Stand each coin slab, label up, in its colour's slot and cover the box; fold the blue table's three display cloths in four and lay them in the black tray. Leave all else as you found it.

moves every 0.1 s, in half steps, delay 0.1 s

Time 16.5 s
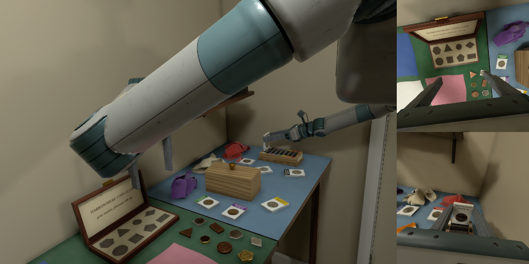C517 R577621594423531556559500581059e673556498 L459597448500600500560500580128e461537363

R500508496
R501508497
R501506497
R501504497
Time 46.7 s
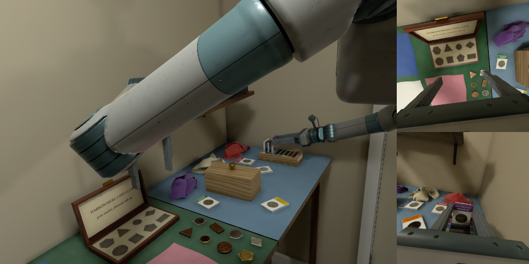C517 R585623588422526557559500581059e673565483 L459597448500600500560500580128e461537363

hold
R499500498
R499504498
R499510496
R501514497
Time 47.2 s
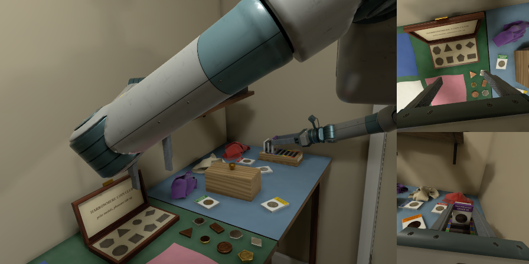C517 R585624588422526557559500581059e672566483 L459597448500600500560500580128e461537363

R501516497
R499516498
R499514496
R500512496
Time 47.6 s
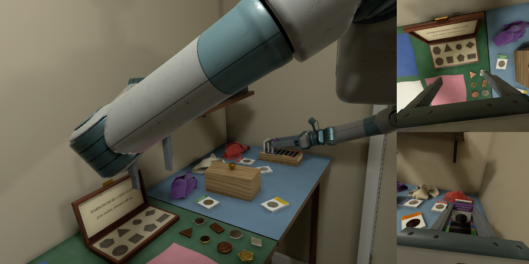C517 R585627588422526557559500581059e670567483 L459597448500600500560500580128e461537363

hold
hold
hold
R499496498
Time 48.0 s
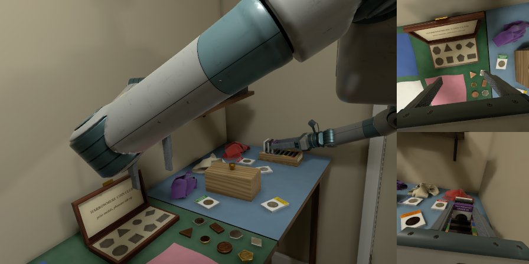C517 R585629587422526557559500581059e669568482 L459597448500600500560500580128e461537363

hold
hold
R499496498500500500517
hold
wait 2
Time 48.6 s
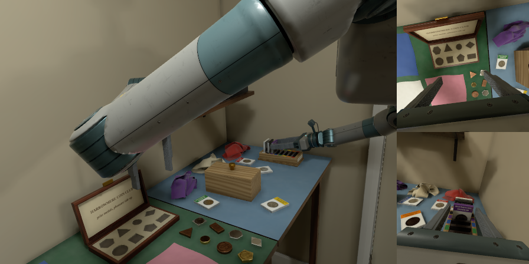C517 R585629587422526557559500581076e669568483 L459597448500600500560500580128e461537363

hold
hold
hold
R504482494
R505466492
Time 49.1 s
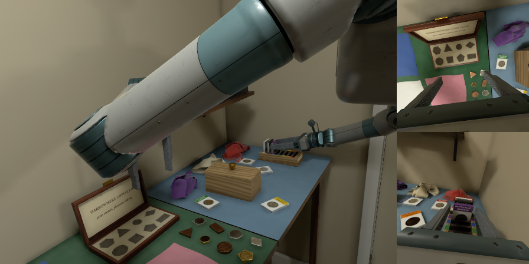C517 R585629588422526557559500581076e669568483 L459597448500600500560500580128e461537363

R509448484
R511438474501498497500
R509446467503490486500
R506464461506484476500
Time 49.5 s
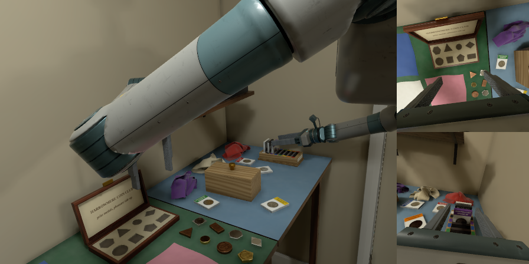C517 R586622586422526557559500581076e676564481 L459597448500600500560500580128e461537363

R502482454507478467500
R500494451508476465500
R500496449507476463500
R501498446507476463500
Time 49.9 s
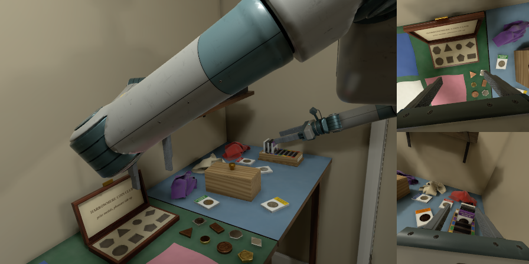C517 R587618579422538549549488586076e688551488 L459597448500600500560500580128e461537363

R502498444507476463500
R502498444507476463500
R500500444506476461500
R497502448506476461500
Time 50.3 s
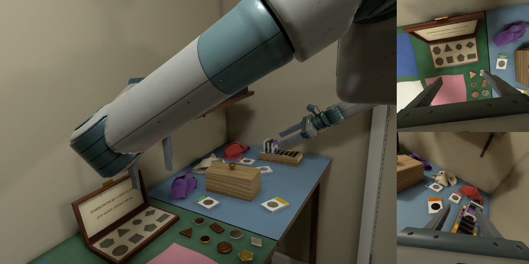C517 R586618570426553541532475591076e693533501 L459597448500600500560500580128e461537363

R497504452505478464500
R498504456506478466500
R500504461507480467500
R502504467506482470500
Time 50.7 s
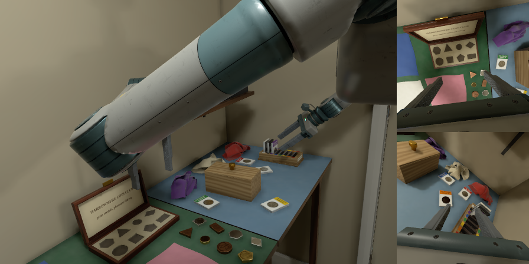C517 R585619562434567533513467593076e687514518 L459597448500600500559500580128e461537363

R503506469506482470500
R500510466505482468500e461478532
R495514464505480464500e464494524
R492516462506478461500
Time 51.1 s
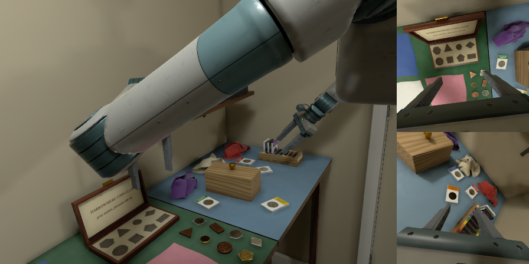C517 R584620557443577530497462592076e680506527 L459597448500600500560500580128e461537363

R487516462506476461500
R486518463506476461500
R484518463506476461500
R481520467506476461500
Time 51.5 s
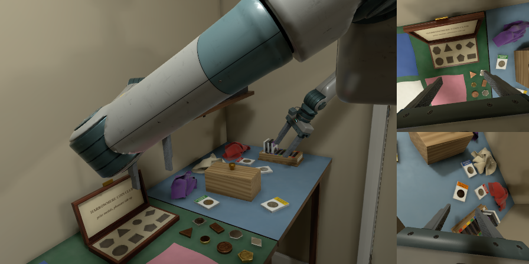C517 R582623551458587527477461589076e674508530 L459597448500600500560500580128e461537363

R480518469506476461500
R480518471506476461500
R479518474506476461500
R480518476506476461500
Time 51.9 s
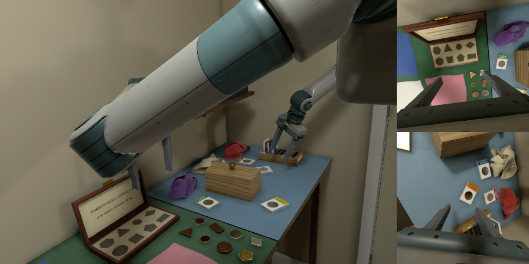C517 R579627547475594525456466583076e666515532 L459597448500600500560500580128e461537363

R479516478507478463500
R479514480507478463500
R478514481509478462500
R465518481509478462500
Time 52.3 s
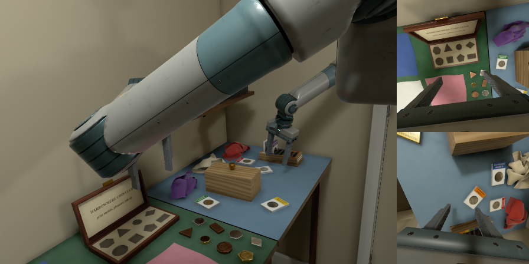C517 R575630543493596526438475575076e654523533 L459597448500600500560500580128e461537363

R449524479509476462500
R438526483509478462500
R436524488507478463500
R444518494507482467500
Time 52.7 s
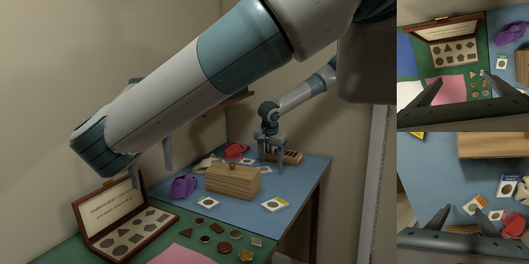C517 R568634540511595531424488564076e636533532 L459597448500600500560500580128e461537363

R457512495505486474500
R475506497
R490502497502496493500
hold
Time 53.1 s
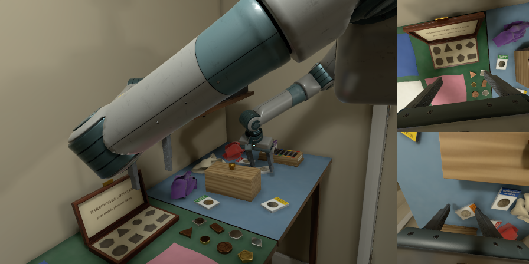C517 R560638540523591534418499557076e620539530 L459597448500600500560500580128e461537363

hold
hold
hold
hold
hold
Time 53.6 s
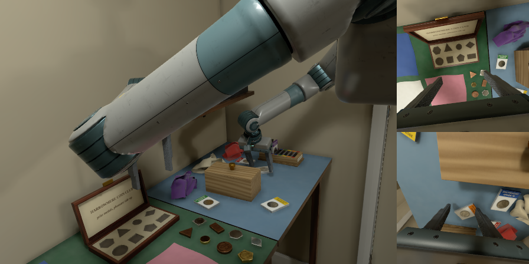C517 R559638540524591535417500556076e619540530 L459597448500600500560500580128e461537363

R501500497
hold
hold
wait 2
Re505514492
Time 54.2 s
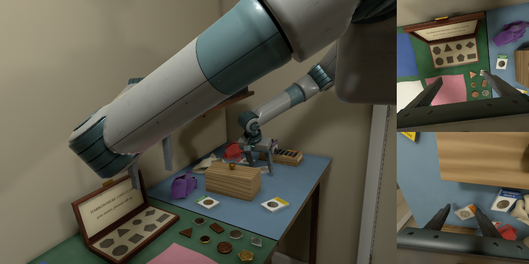C517 R559638540524591535418500557076e619540529 L459597448500600500560500580128e461537363

Re514530480
Re521544471
Re521550464
Re520550462
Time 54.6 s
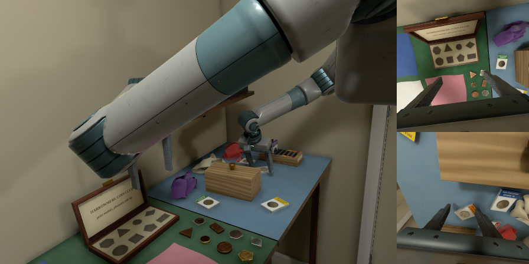C517 R559638540524591534417500557076e621544527 L459597448500600500560500580128e461537363

Re518550459
Re515550456
Re514552452
Re511552451
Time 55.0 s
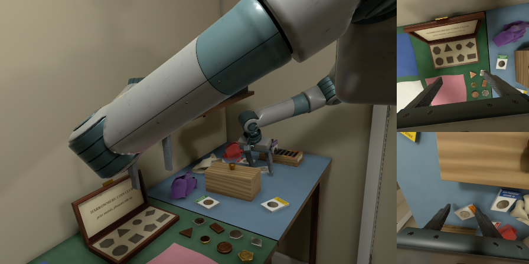C517 R559638540524591534417500556076e625552520 L459597448500600500560500580128e461537363

Re508550450
Re506550448
Re502540456
hold
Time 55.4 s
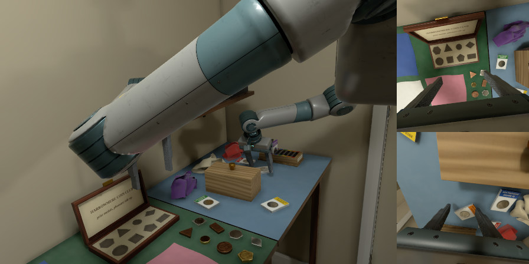C517 R559638540524591534418500557076e627561512 L459597448500600500560500580128e461537363

hold
hold
hold
R485500501
R470504505
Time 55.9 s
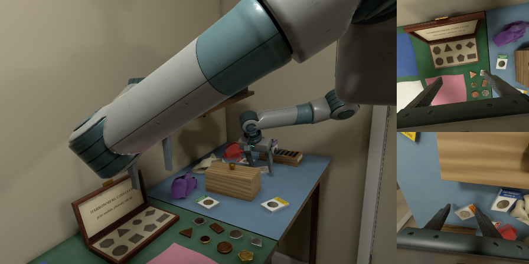C517 R559638540524591535418500557076e627564509 L459597448500600500560500580128e461537363

R446508510
R430512514503498501497
R418514516
R417514517
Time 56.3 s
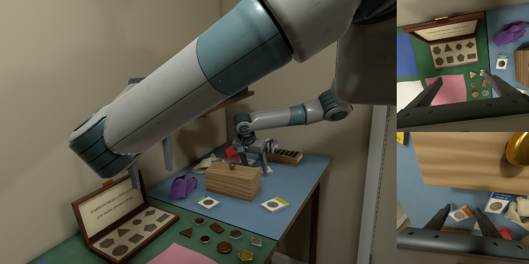C517 R552640542524591535418500557073e619564508 L459597448500600500560500580128e461537363

R422510515
R432506511
R442504510
R448502509
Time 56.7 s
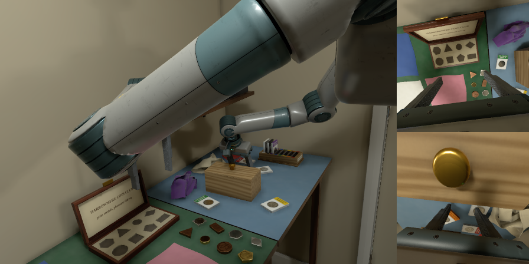C517 R538642545524590535417500556073e605564506 L459597448500600500560500580128e461537363

R450500510
R452498510
R461498509
R468498506
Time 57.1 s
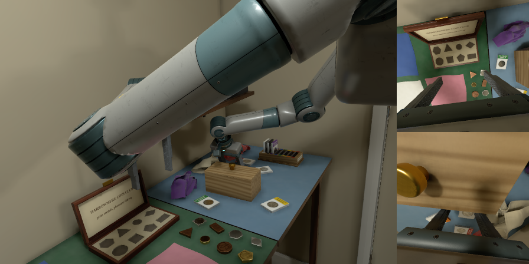C517 R529643547524590536417500556073e595562505 L459597448500600500560500580128e461537363

R482498503
hold
hold
hold
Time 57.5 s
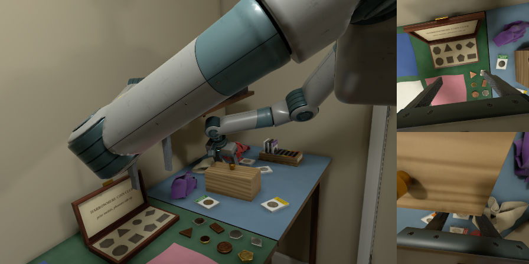C517 R525643548524590536417499556073e590561504 L459597448500600500560500580128e461537363

R500510500500502500500
R498522501500504500500
R497520499
hold
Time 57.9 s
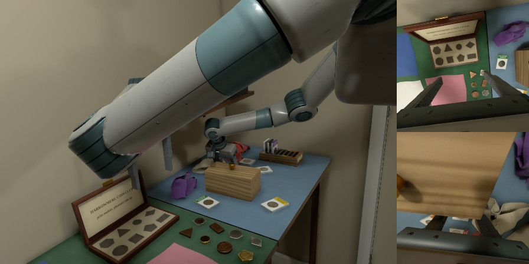C517 R524645548524590535418500557073e588561504 L459597448500600500560500580128e461537363

hold
hold
R502498499500500500494
hold
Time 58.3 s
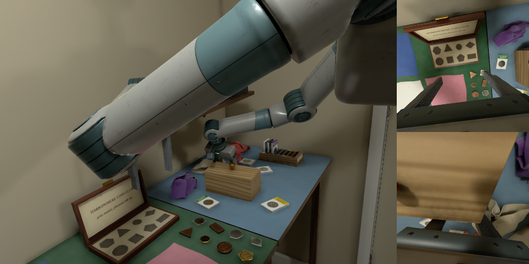C517 R524646548524590535418499557073e587561503 L459597448500600500560500580128e461537363

R500498500500500500494
hold
R501498497500500500494
hold
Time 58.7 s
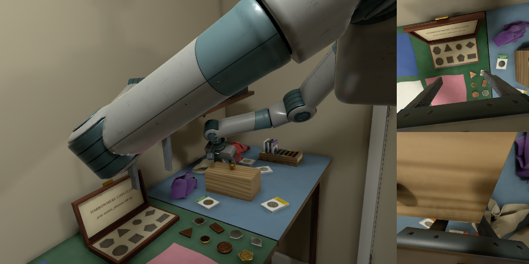C517 R524646548524590535418500557060e587561503 L459597448500600500560500580128e461537363

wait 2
R504490499500500500494
R507482495
R524476491
R544476481
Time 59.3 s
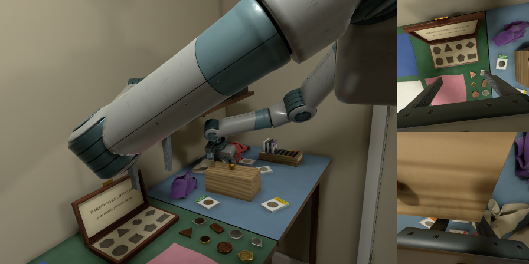C517 R524645548524590535418500557059e588561503 L459597448500600500560500580128e461537363

R570480475
R585482470
R602478469
R613470470
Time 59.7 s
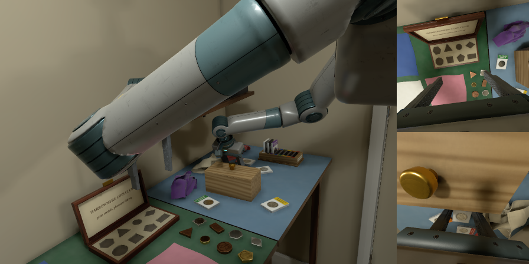C517 R534642544524590535418499557059e600564505 L459597448500600500560500580128e461537363

R620464473
R620460477500502500500
R602462486498508507500
R580468495496514517500
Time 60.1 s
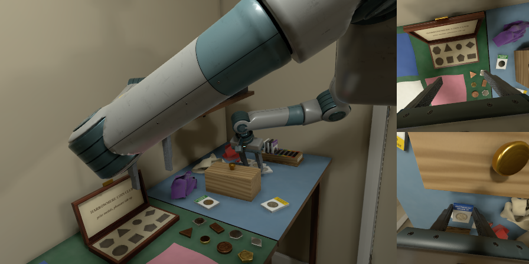C517 R553637539523591535418499557059e622564508 L459597448500600500560500580128e461537363

R557472504495520526500
R541476508493524531500
R533476509494524534500
R530476512494526534500
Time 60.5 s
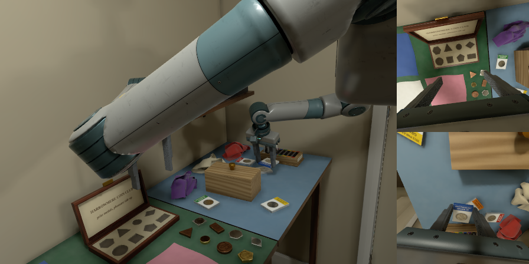C517 R565632539515594531425490565059e639561510 L459597448500600500560500580128e461537363

R530476512494526534500e582482490
R529474514494526534500e580480486
R529474514495526536500
R530472516495526536500
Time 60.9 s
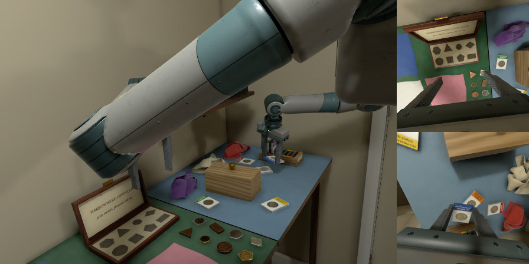C517 R570628542499597526439479577059e654558508 L459597448500600500560500580128e461537363

R530474516495526536500
R528472517495524536500
R526474518494524534500
R525474520494526534500
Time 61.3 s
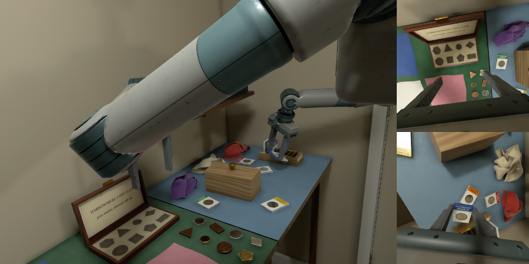C517 R575624545482595524457470585059e669553505 L459597448500600500560500580128e461537363

R524476523492526535500
R525476525493526537500
R523478527495526536500
R523478527495526536500
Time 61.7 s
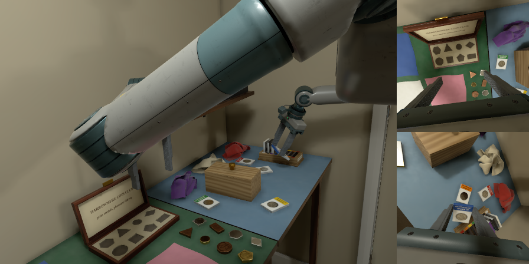C517 R579620549466591524478467592059e680549499 L459597448500600500560500580128e461537363

R523480532494526534500e537508451
R522480534494526534500e529510452
R521482539495526536500e523512455
R518484540495526536500
